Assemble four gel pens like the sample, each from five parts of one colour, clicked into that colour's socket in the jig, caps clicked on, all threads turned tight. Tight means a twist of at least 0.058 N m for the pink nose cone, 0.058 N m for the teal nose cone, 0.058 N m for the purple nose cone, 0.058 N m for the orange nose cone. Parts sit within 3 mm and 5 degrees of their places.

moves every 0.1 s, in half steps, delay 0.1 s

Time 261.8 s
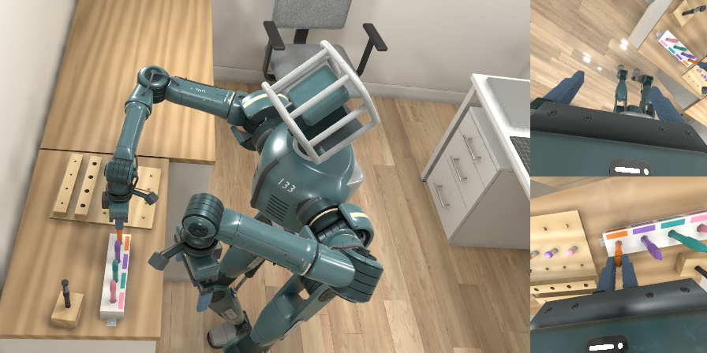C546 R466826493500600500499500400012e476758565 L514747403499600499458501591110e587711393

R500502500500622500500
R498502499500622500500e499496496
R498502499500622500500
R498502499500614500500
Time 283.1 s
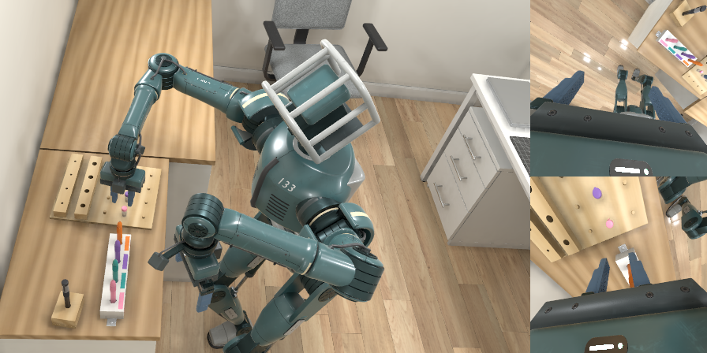C546 R465825512500600500600500494034e482761585 L514748403500600499458501591110e588710393

R499528527500392500500
R499530527500392500500
R499534527500390500500
R499538527500390500500
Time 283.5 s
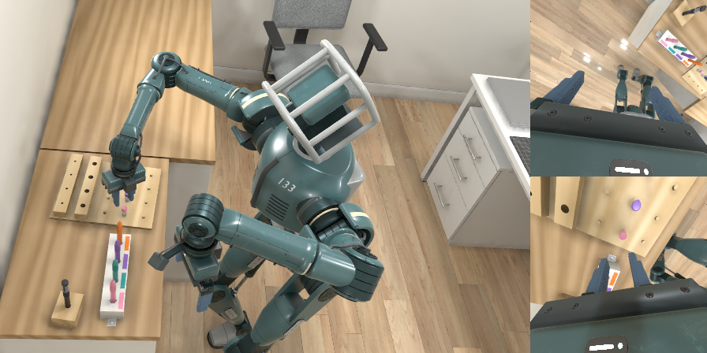C546 R465830518500600500575500566034e484762589 L514748403500600499458501591110e588710393

R499542525500394500500
R499542518500418500500e506508510
R501538513500448500500e503506505
R500522506500474500500e501504502
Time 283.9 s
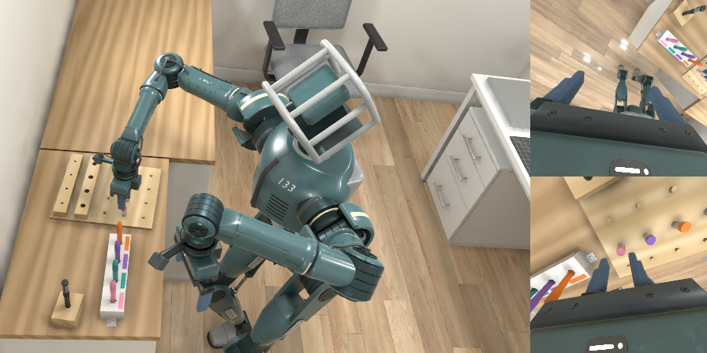C546 R464839523500600500512500599034e486765592 L514748403500600499458501591110e588710393

hold
R498500499
hold
R500504500
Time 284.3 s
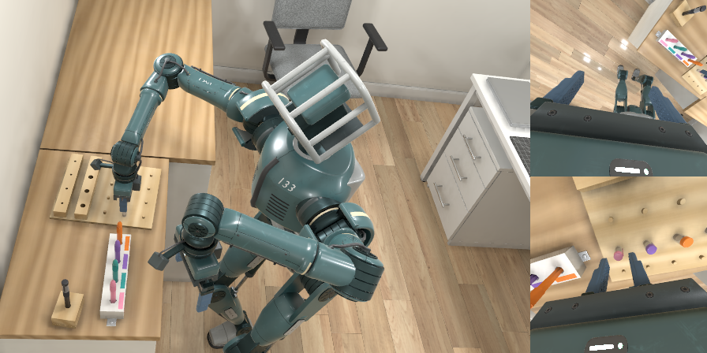C546 R464842524500600500501500600034e486765592 L514748403500600499458501591110e588710393

R500524500
R500544500
R500540500
R500520500
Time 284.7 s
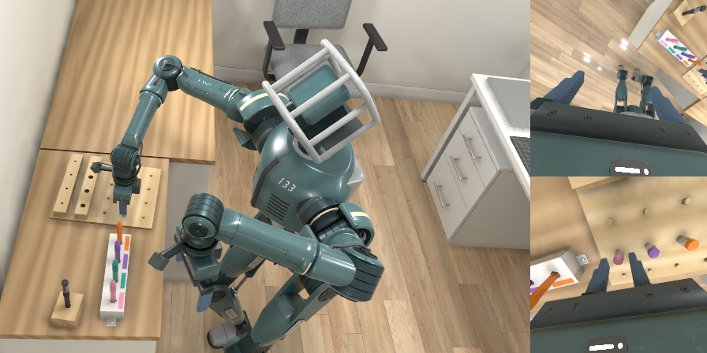C546 R464847524501600500501500600034e485767591 L514748403500600499458501591110e588710393

R500508500
R500502500
hold
R500500500500500500466
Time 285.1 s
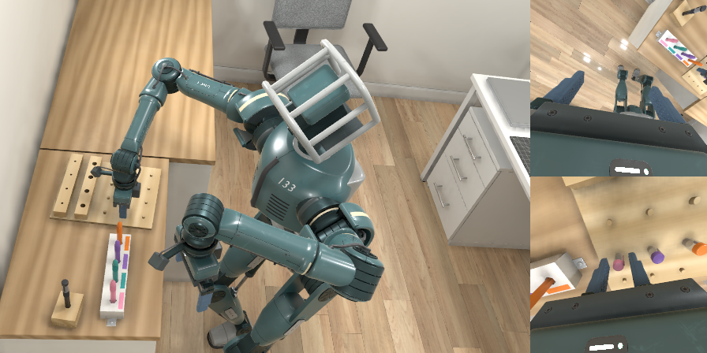C546 R464849524500600500501500600034e485769591 L514748403500600499458501591110e588710393

hold
R500500500
hold
hold
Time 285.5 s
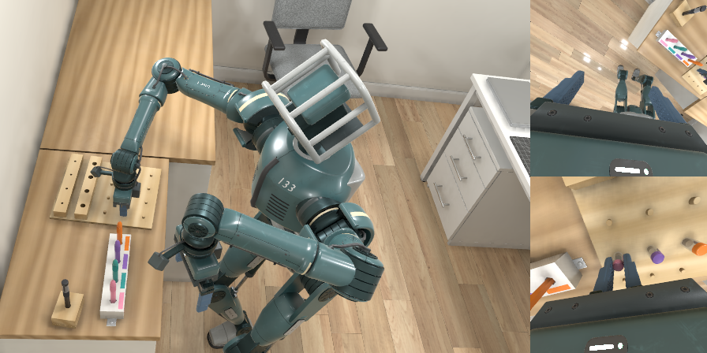C546 R464850524500600500501500600018e485769591 L514748403500600499458501591110e588710393

hold
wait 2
R500478500
R500454500
R499428496
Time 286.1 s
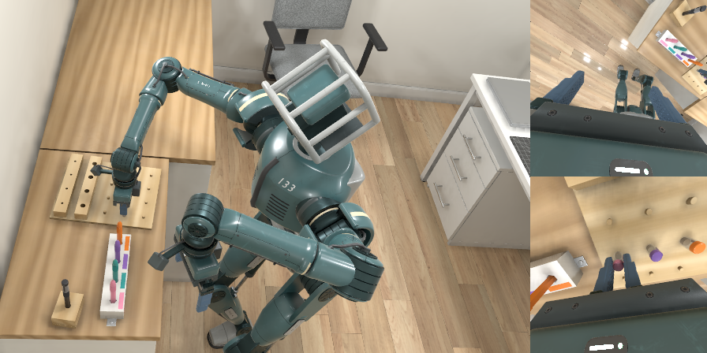C546 R464846524500600500501500600017e485768591 L514748403500600499458501591110e588710393

R501414488
R502408478e494462492 Le502500501
R502410463
R502416447500498500500
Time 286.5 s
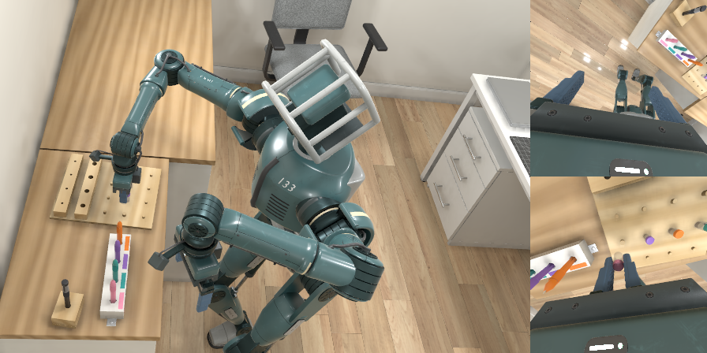C546 R465829520500600500501500600017e485762592 L514748403500600499458501591110e588710393

R504424435
R504438424500498500500
R505446414500498500500
R505458406500496500500
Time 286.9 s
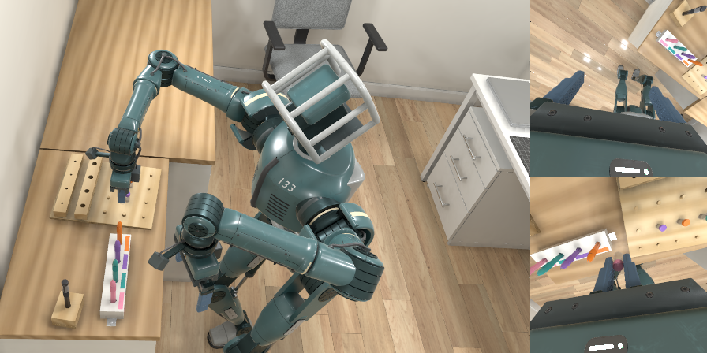C546 R465813506500600500500500600017e481756581 L514748403500600499458501591110e588710393

R505468402
R505478402500498500500e485482404
R505484400500498500500e492484402
R506492398500496500500e497490398
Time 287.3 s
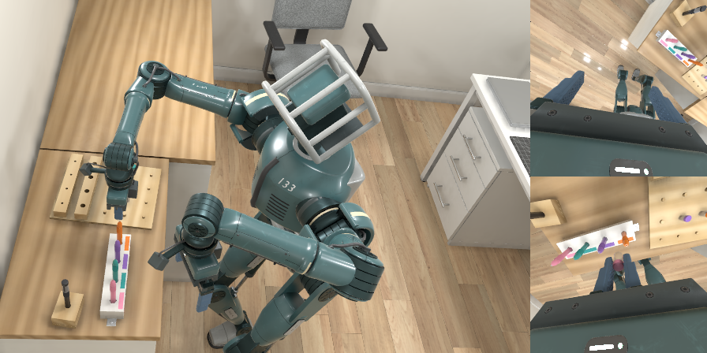C546 R467807485501600500498500600017e476752562 L514748403500600499458501591110e588710393

R505498400
R506504398498496499500
R507510400
R506518402498496501500
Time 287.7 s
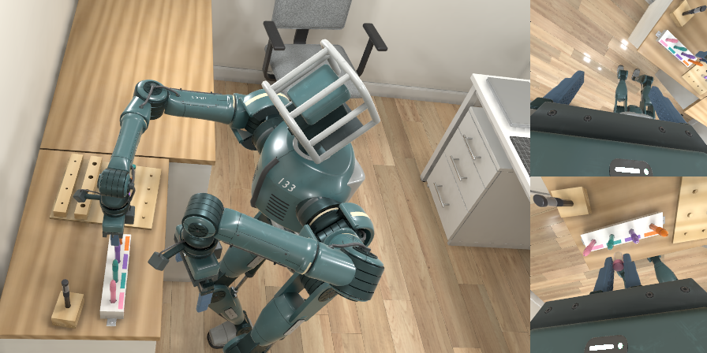C546 R468807464502600500495500600017e477751540 L514748403500600499458501591110e588710393

R505524408
R502528434499498502500
R501526461
R499516483
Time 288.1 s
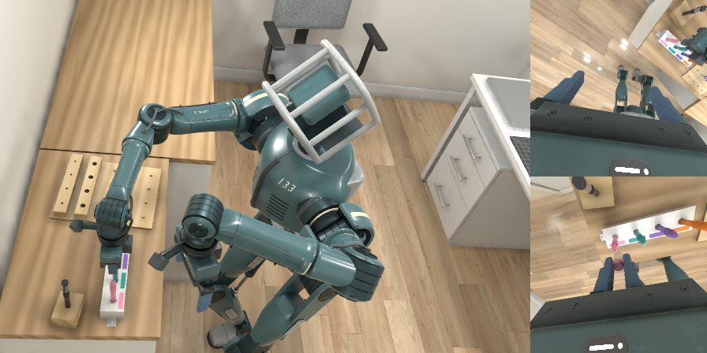C546 R469812447501600500494500600017e482754522 L514748403500600499458501591110e588710393

hold
hold
hold
R499522502
R499542502
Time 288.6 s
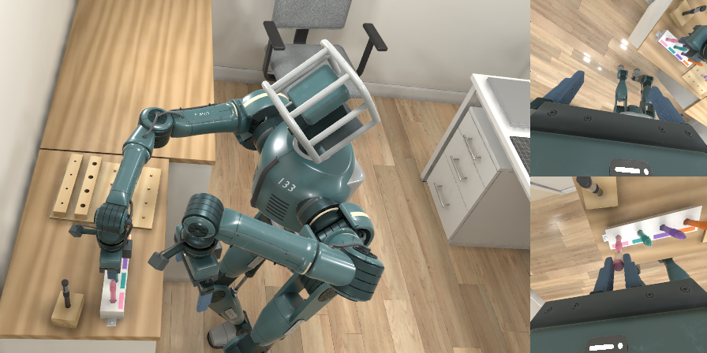C546 R469813446501600500493500600017e483755519 L514748403500600499458501591110e588710393

R499546502
R499536502
R500528500
R500524500
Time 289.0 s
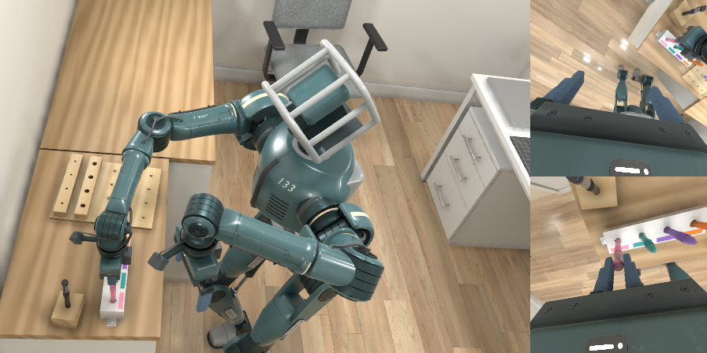C546 R469821447501600500493500600017e483760520 L514748403500600499458501591110e588710393

R500516500
hold
R499506502
R499500502
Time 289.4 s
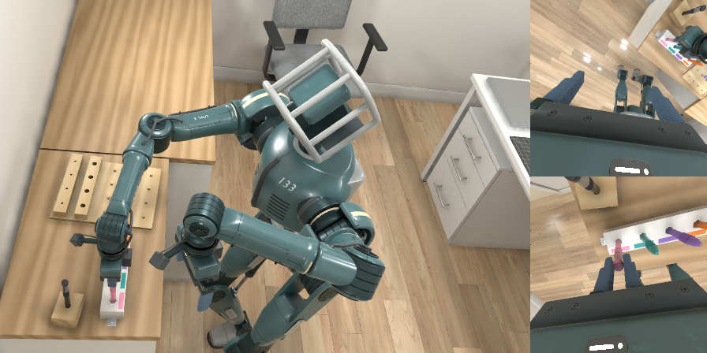C546 R469822446501600500494500600017e483760519 L515747403499600499458501591110e588710393

R499498502
hold
hold
R500498500500500500517
hold
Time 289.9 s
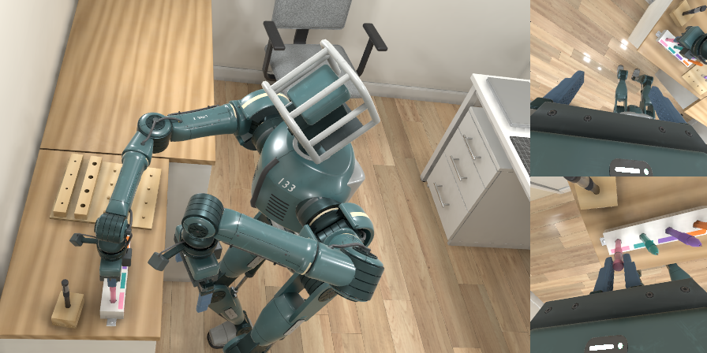C546 R469822447501600500493500600017e483760520 L514748403500600499458501591110e588710393

R500498500
hold
hold
hold
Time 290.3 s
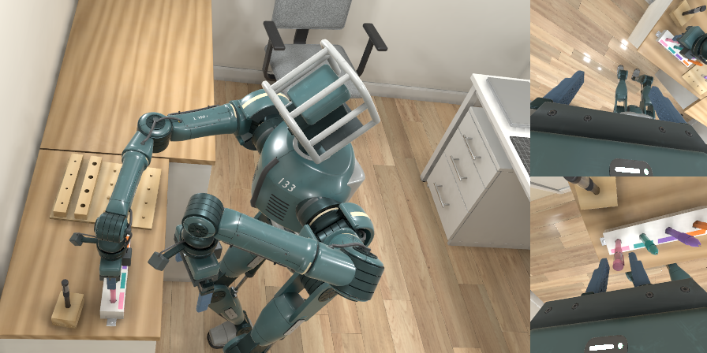C546 R469822447501600500494501600034e483760520 L514748403500600499458501591110e588710393

R500478500
R499458504
R500446523
R499450548
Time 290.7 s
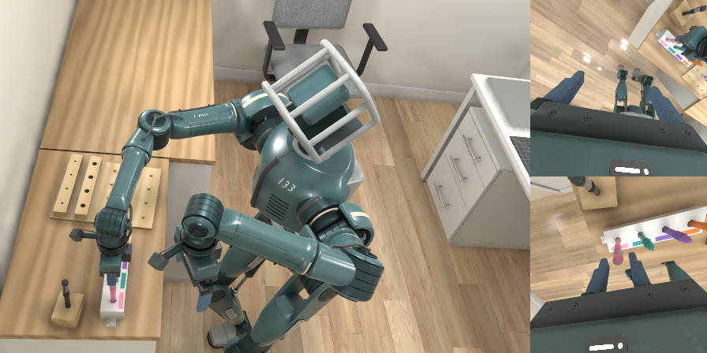C546 R469817447501600500493500600034e483758520 L514748403500600499458501591110e588710393

R497464578500502500500
R495482600
R496496611501502498500
R497504613
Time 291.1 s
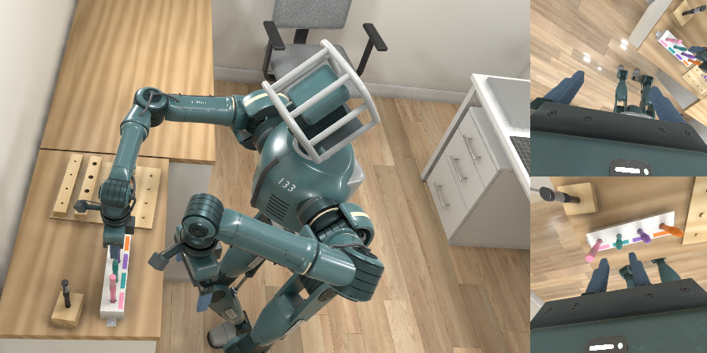C546 R468810464500600499494501600034e478753536 L514748403500600499458501591110e588710393

R497510613502502499500e495496609
R496516611
R496518611500502500500
R496520611500504500500
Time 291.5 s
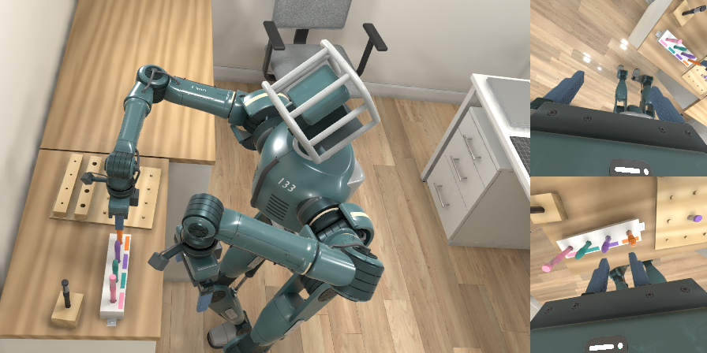C546 R467812485500600500495500600034e476753559 L514748403500600499458501591110e588710393

R496524611
R497526609502502499500
R497528609
R497528607
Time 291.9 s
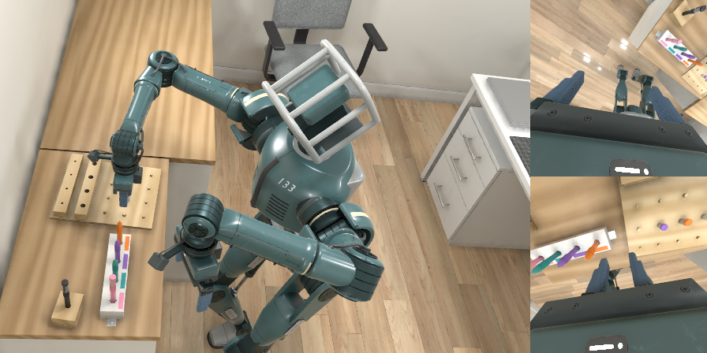C546 R467817511500600499498501600034e481756582 L514748403500600499458501591110e588710393

R497530609500502500500e553510592
R497532607 Le499504496
R497534607502502501500
R498538605502502499500
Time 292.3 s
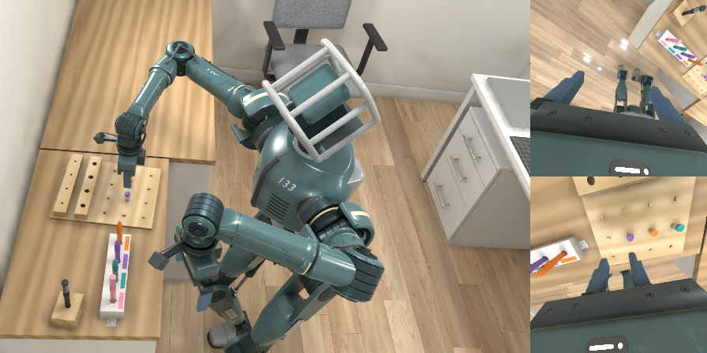C546 R466824534500600499499501600034e492759601 L514748403500600499458501591110e588710393

R496538605
R496542603500502500500
R495548598
R496552588500502500500
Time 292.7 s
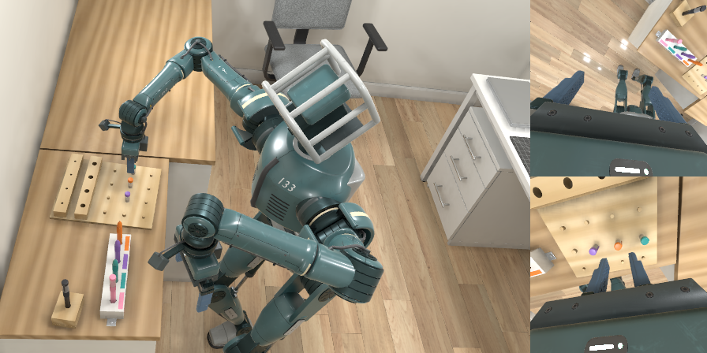C546 R465832556500600499500501600034e505763615 L514748403500600499458501591110e587710393

R499548564502502501500
R500540537
R500522515
R499508504
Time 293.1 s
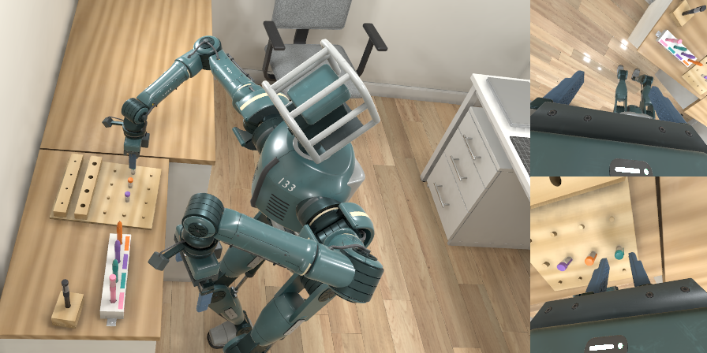C546 R465841567500600500501500600034e513764620 L514748403500600499458501591110e587710393

hold
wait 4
R501500498
hold
hold
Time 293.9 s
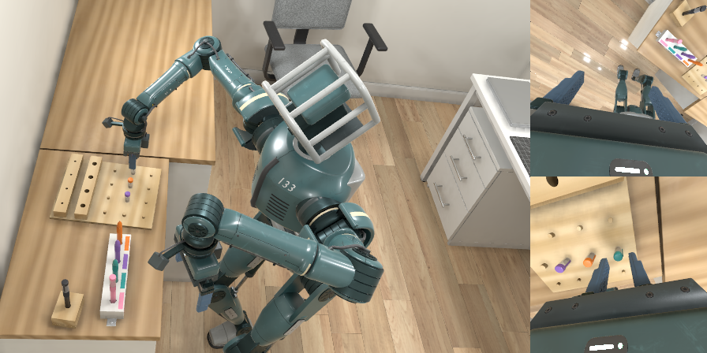C546 R465842567500600500501500600034e513764620 L514748403500600499458501591110e587710393

hold
R500524500
R500546500
R499542502
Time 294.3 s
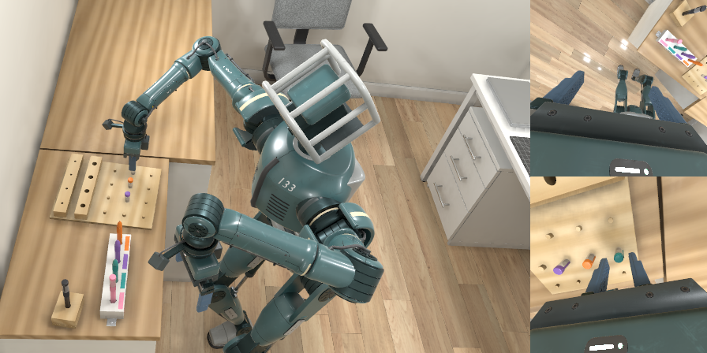C546 R465845567500600500501500600034e512764619 L514748403500600499458501591110e587710393

R500522500
hold
hold
R500500500500500500466
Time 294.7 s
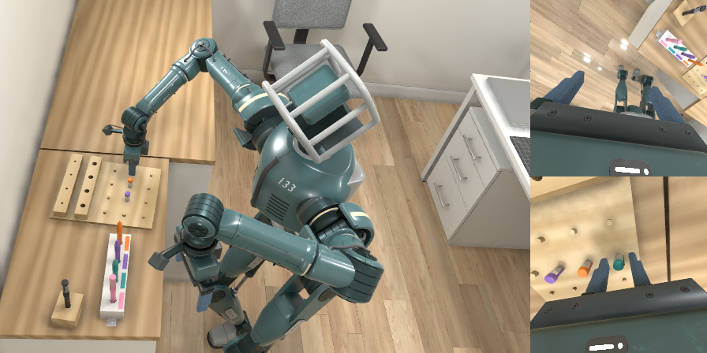C546 R465849567500600500501500600034e510765618 L514748403500600499458501591110e587710393

hold
hold
hold
hold
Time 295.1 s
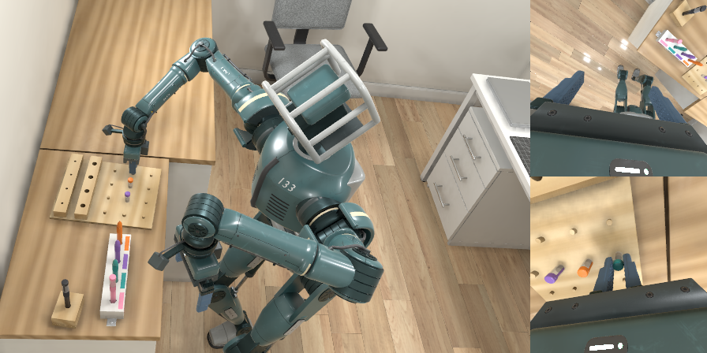C546 R465849567500600500501500600017e510765618 L514748403500600499458501591110e587710393

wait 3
R500478500
R501454498
R501432482
R501420461
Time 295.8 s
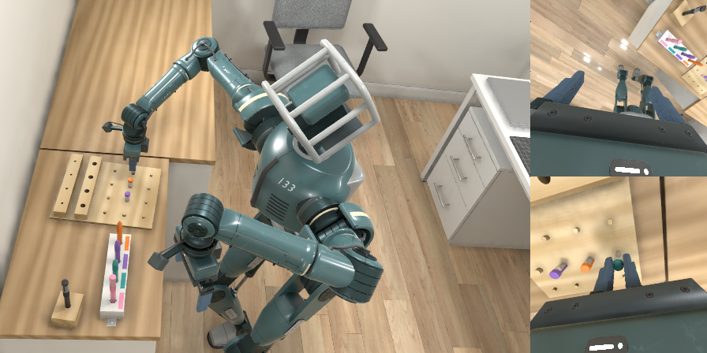C546 R465845567500600500501500600017e512764619 L514748403500600499458501591110e587710393

R501422438
R502432419500498500500e455486469 Le502500501
R503442407
R502448403500498500500
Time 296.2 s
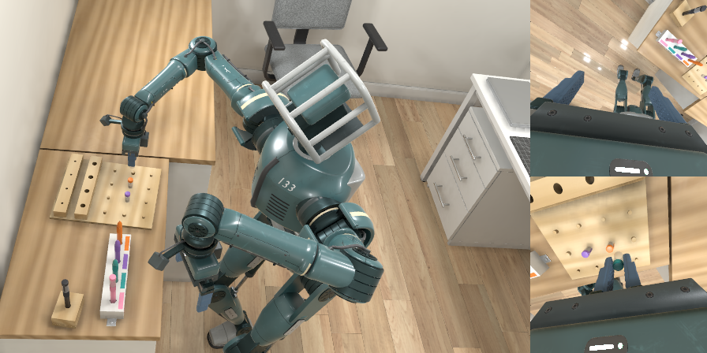C546 R465829555500600500500500600017e507762616 L514748403500600499458501591110e587710393

R503458401
R501460399498498499500
R502464395498498499500
R502466395e442476417
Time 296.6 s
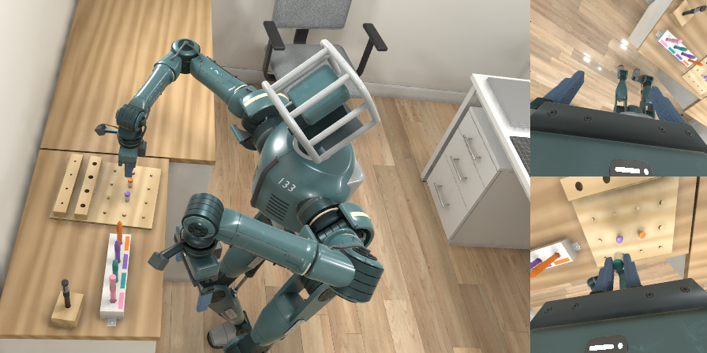C546 R466819535500600500499500600017e494759603 L514748403500600499458501591110e587710393

R502470395500498500500e447472413
R502472395500496500500
R505476393
R503480393498498499500
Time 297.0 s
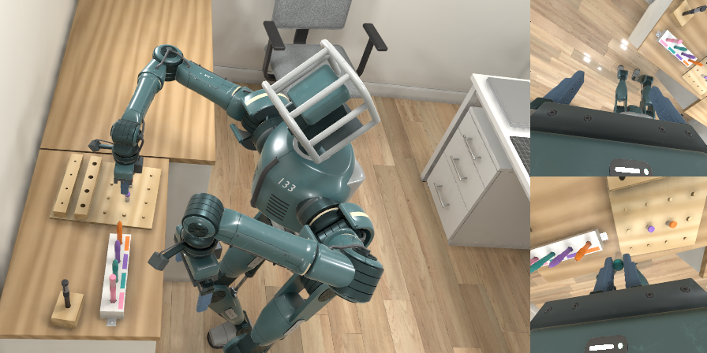C546 R466813512500600501497499600017e482754585 L514748403500600499458501591110e587710393

R503482393498498499500
R503486393
R503488391499498502500
R503494391499496502500
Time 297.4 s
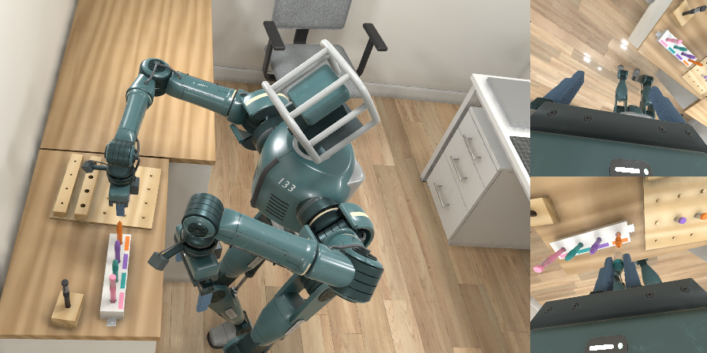C546 R467809489501600500496500600017e476752563 L514748403500600499458501591110e587710393

R502504395e503496399
R503512401
R500520427498498501500
R499526458
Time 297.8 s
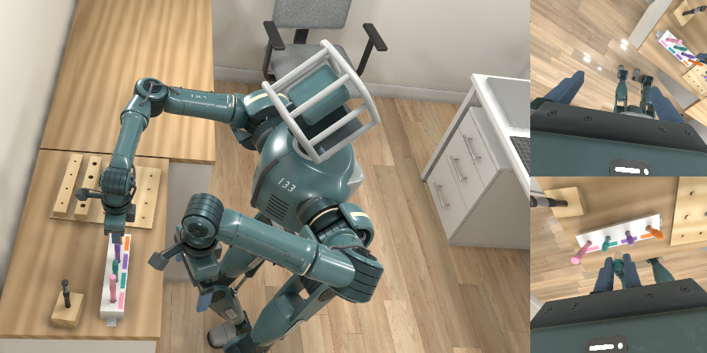C546 R468809467501600501494500600017e477752541 L514748403500600499458501591110e587710393

R498520485
hold
hold
hold
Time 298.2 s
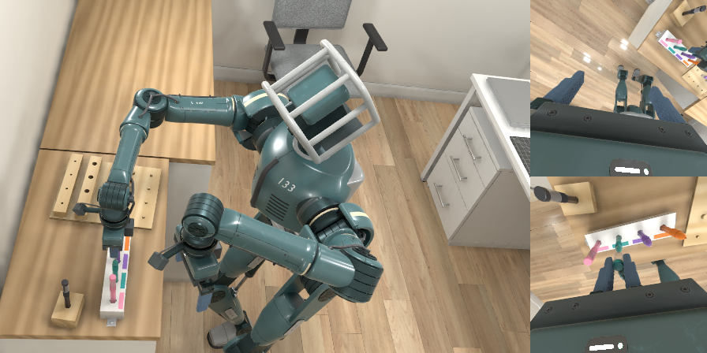C546 R468813462501600500493500600017e478754536 L514748403500600499458501591110e587710393

hold
hold
R499500502
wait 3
R500520500
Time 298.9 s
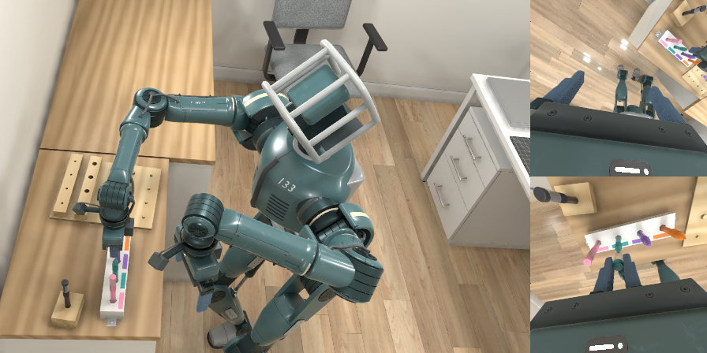C546 R468813462501600500493501600017e478754536 L514748403500600499458501591110e587710393

R502540501
R502546501
R500538500
R500528500
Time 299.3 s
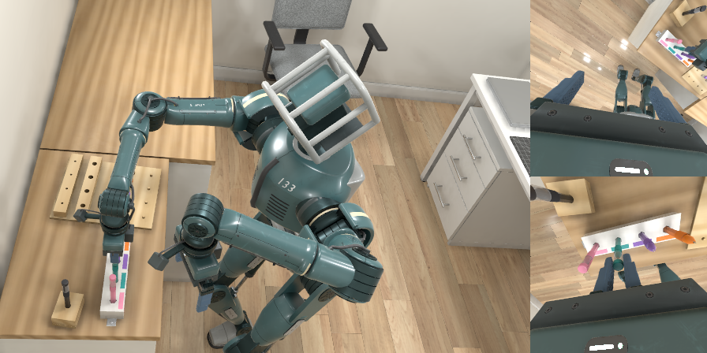C546 R468820462501600500494500600017e477757536 L514748403500600499458501591110e587710393

R500522500
R500516500
R499512502
R499506502
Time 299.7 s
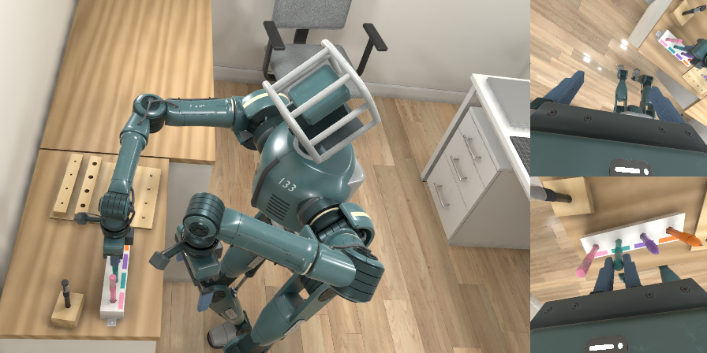C546 R468822462500600499494501600017e477759536 L515747403499600499458501591110e587710393

R499498502
hold
R500496500
hold
hold
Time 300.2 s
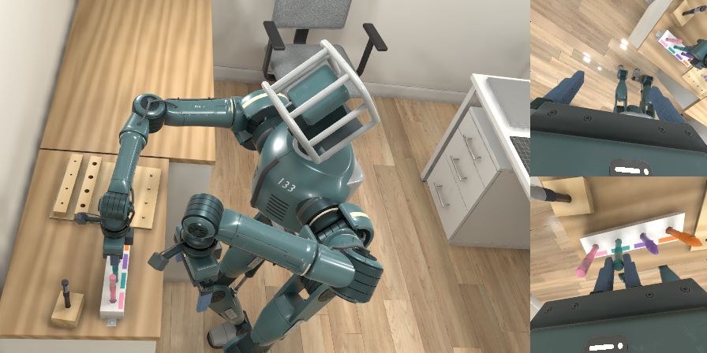C546 R468822462501600499494501600017e477759536 L514748403500600499458501591110e587711393

R500496500500500500517
hold
hold
hold
hold
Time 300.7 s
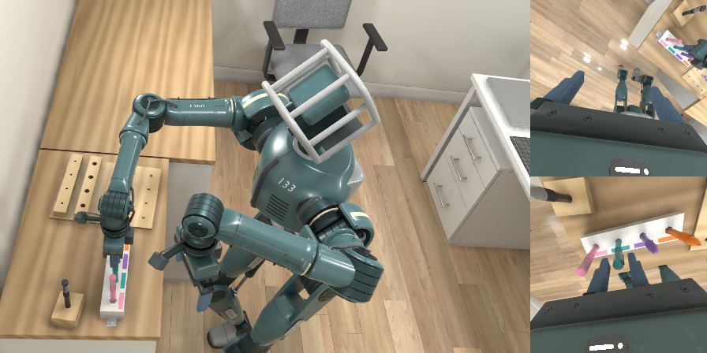C546 R468821462501600499494501600034e477759536 L514748403500600499458501591110e587710393

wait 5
R500502500
hold
hold
hold
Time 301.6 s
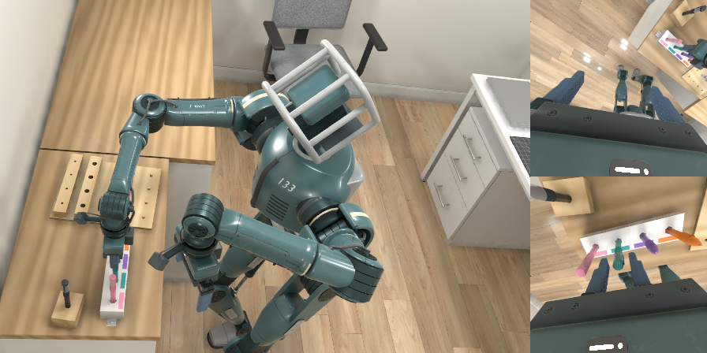C546 R468822462501600499494501600034e477759536 L514748403500600499458501591110e587710393

R500478500
R501458502
R500448523
R499454548
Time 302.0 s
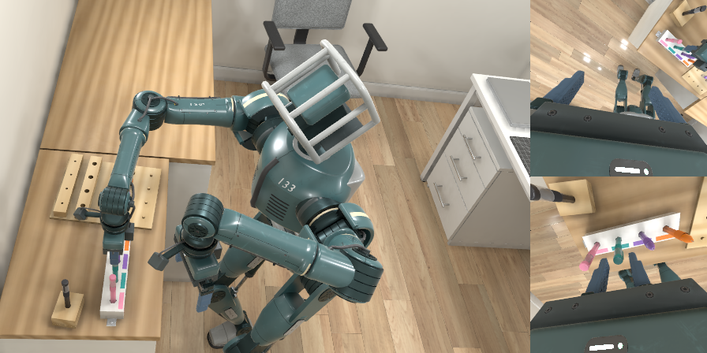C546 R468816462501600499493501600034e477757536 L514748403500600499458501591110e587710393

R495468578500502500500
R495486598502504499500
R495502609502504499500
R496512611500504500500e507502610
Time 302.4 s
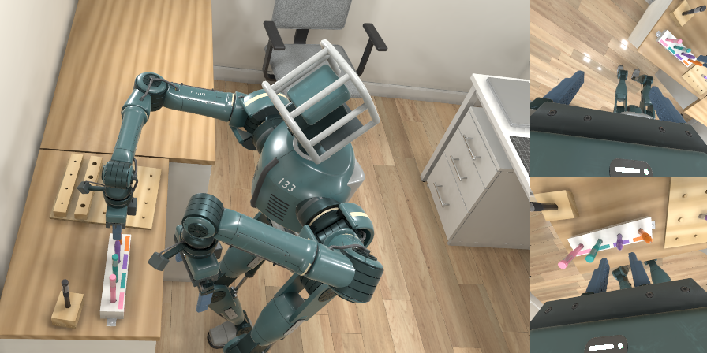C546 R467811479500600500495500600034e476753551 L514748403500600499458501591110e587711393

R496520611500504500500e514502606
R497524609
R495530609502502499500
R496534605501502498500
